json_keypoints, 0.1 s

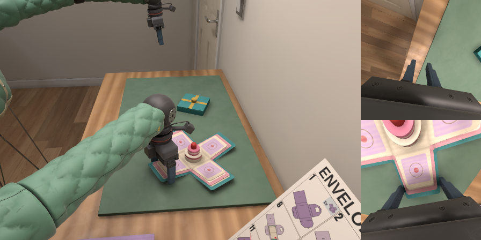R 697 -358 30, 1 0 -100, 36 -93 0, 90. L 800 326 185, 13 0 -99, 0 -100 0, 27. Base. Camera 641 -875 586, 17 79 -59, 98 -21 0
{"right": {"points": [695.9, -358.1, 150.0, 676.5, -306.8, 29.9, 716.6, -409.2, 30.1]}, "left": {"points": [783.8, 325.7, 304.1, 799.6, 302.1, 185.1, 799.8, 349.2, 185.1]}, "base": [0.0, 0.0, 0.000]}

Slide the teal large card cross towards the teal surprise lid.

{"right": {"points": [664.7, -331.7, 149.3, 650.6, -280.4, 29.2, 680.3, -383.2, 29.4]}, "left": {"points": [783.8, 325.9, 304.1, 799.6, 302.3, 185.1, 799.8, 349.3, 185.1]}}
